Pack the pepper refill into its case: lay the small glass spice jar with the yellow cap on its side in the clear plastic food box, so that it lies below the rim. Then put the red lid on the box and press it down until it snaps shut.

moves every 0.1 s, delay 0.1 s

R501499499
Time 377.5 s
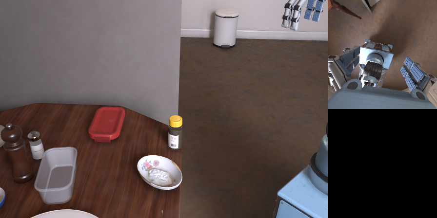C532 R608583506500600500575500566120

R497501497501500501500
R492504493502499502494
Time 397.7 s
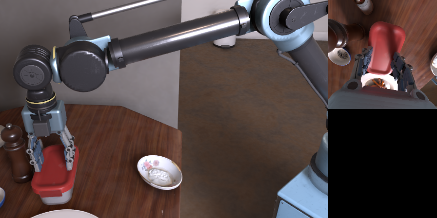C532 R432639412500600500600500508055

R501507500500500500469
R500509500
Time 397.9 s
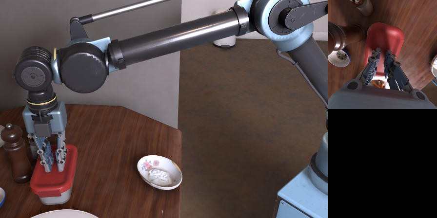C532 R433640413500600500600500508015

R500511499
R500512499
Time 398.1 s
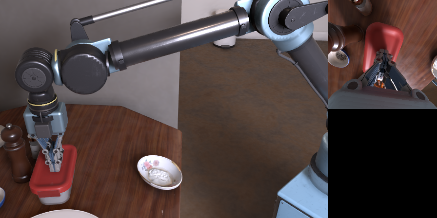C532 R433641413500600500600500508000

R499514499
hold
hold
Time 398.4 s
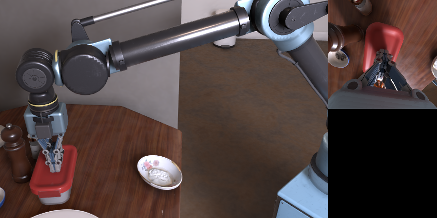C532 R433641413500600500600500508000

R499508499
R499501499
R499491499
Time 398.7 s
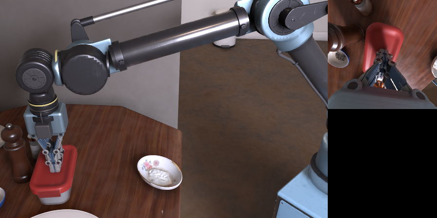C532 R433641413500600500600500508000

R501480500500500500514
R507466501
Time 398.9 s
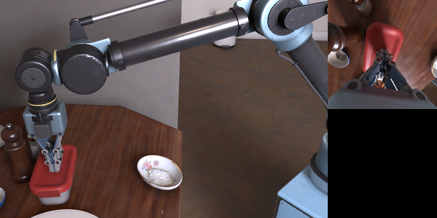C532 R432640413500600500600500508000

R513459502500500500540
R522459503500500501540
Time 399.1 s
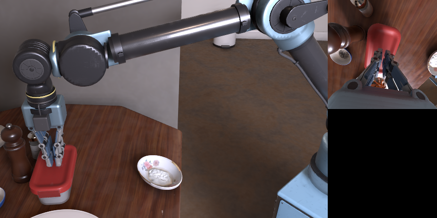C532 R433636413500600500600500508009

R527467504500500501540
R525477504501500500521
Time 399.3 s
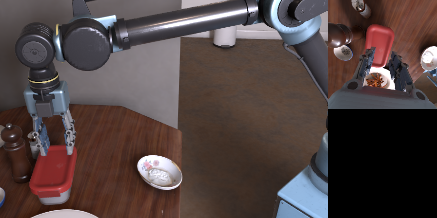C532 R437625414500600500600500508059

R517487502
R509494500
